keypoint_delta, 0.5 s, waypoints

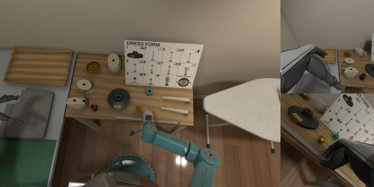R 29 1080 210, 0 100 1, 10 0 100, 9, tips 15 33 124, 24 57 126, 6 57 125. L -540 773 195, 54 82 20, 36 0 -93, 96, tips 15 12 123, 21 -106 124, 4 -106 125. Base. Camera 1095, -1 95 33, 100 1 0

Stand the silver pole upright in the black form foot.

R500485499502500509500500491t501515495i498492497m500493497 L500500500 B500500500
